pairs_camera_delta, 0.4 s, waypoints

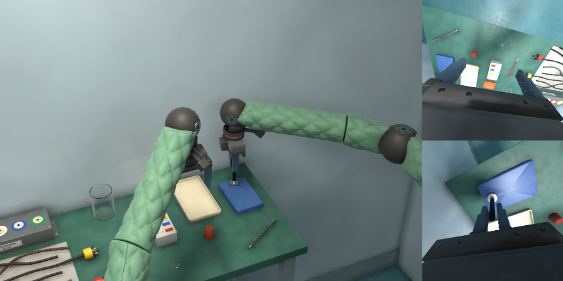R 75 83 2064, 2 81 58, 22 56 -80, 19. L -65 129 1696, 3 81 58, -92 24 -30, 110. Camera 1364, -2 -81 -58

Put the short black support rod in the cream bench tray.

R: position x=-1 y=+0 z=+0 rotation rx=+1.2 ry=+42.0 rz=+30.2 | L: position x=+0 y=+0 z=+0
